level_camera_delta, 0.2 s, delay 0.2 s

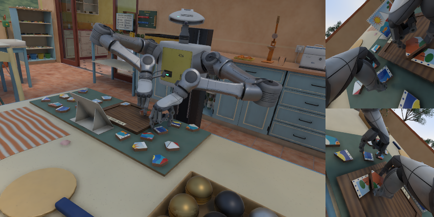R -49 387 913, 0 100 -2, -5 -2 -100, 28, tips 13 19 134, 16 78 135, 7 48 68, -12 47 60. L 26 398 801, -2 100 0, 89 2 46, 39, tips 12 -13 134, 17 -89 136, 7 -47 80, -11 -43 71. Base. Camera 444, 3 37 93, 100 -8 0

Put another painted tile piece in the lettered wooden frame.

R500505500500501500485t500513498i501488498m500500500r500499500 L499501500500500500501t500500500i500501500m500500500r500500500
